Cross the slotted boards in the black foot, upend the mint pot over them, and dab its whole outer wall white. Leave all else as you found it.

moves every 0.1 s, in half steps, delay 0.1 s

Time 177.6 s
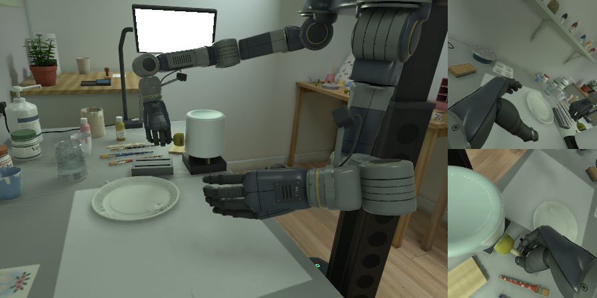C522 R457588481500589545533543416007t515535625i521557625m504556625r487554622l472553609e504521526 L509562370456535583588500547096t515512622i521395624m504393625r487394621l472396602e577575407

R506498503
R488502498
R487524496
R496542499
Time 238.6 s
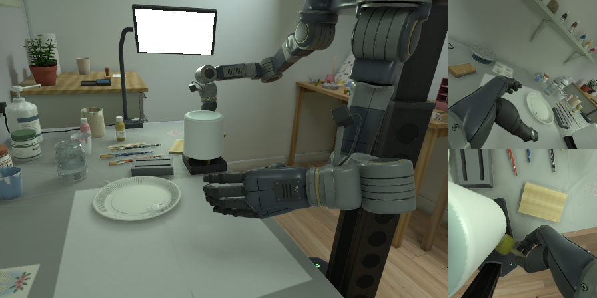C522 R500594514565562456441578521006t515535625i521557626m504556626r487554622l472553609e551538573 L509562370456535583588500547096t515512622i521395624m504393625r487394621l472396602e577575407

R502498502
R511498519
R513496535502496502500
R491492541507484509500e496476513
R459488538514470516500
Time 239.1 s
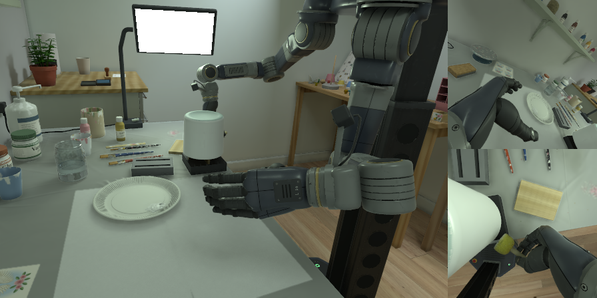C522 R501594521565564460437575519006t515535625i521557626m504556626r487554622l472553609e553536575 L510562370456535583588500547096t515512622i521395624m504393625r487394621l472396602e577575407

R429484527519460522500
R413480515521456525500
R407478500524456527500e422456478
R405476486524456527500e421458470
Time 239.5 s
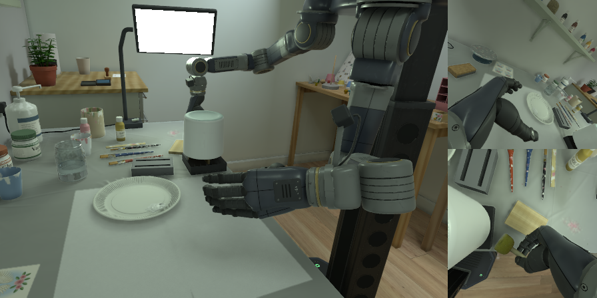C522 R485591526562578488423563509006t515535625i521557626m504556626r487554622l472553609e542530573 L509562370456535583588500547096t515512622i521395624m504393625r487394621l472396602e577575407

R409476467524456529500e427462463
R415478451522456529500
R425480433524456529500
R435482418524456531500t501519493
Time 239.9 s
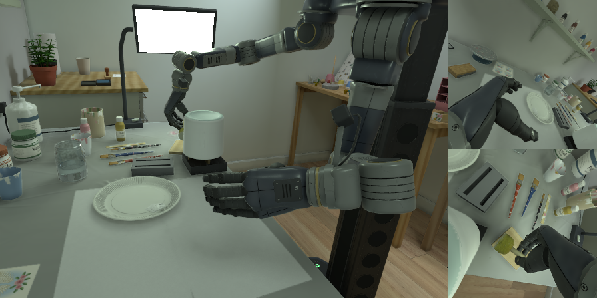C522 R463586517540589524411543488006t515535625i521557626m504556626r487554622l472553609e522521562 L509562370456535583588500547096t515512622i521395624m504393625r487394621l472396602e577575407

R447486404524456531500e441480437
R460488396524458531500e445480431
R473490389524458529500e450486424
R485492385524458529500e455490419
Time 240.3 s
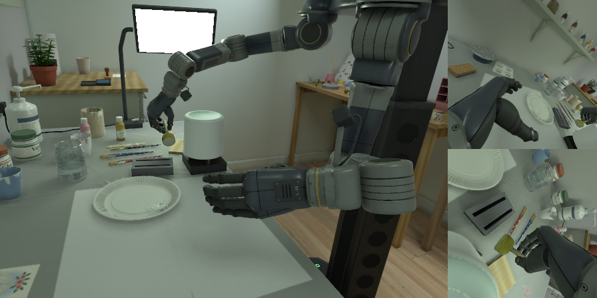C522 R452584495507587549411527465006t515535625i521557626m504556626r487554622l472553609e510517547 L509562370456535583588500547096t515512622i521395624m504393625r487394621l472396602e577575407

R495496382524458531500e461494414
R500498379524458531500e466496406
R508502376524458531500e473500399
R514504377526458531500e482506395
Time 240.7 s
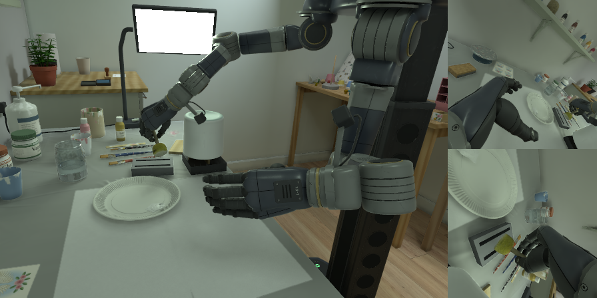C522 R449583473475576560419518444006t515535625i521557626m504556626r487554622l472553609e504515532 L509562370456535583588500547096t515512622i521395624m504393625r487394621l472396602e577576407

R520506376526460529500e491510388
R524508376526460529500e501512381
R528510375528460529500e511512382
R530514377528460529500e521514386
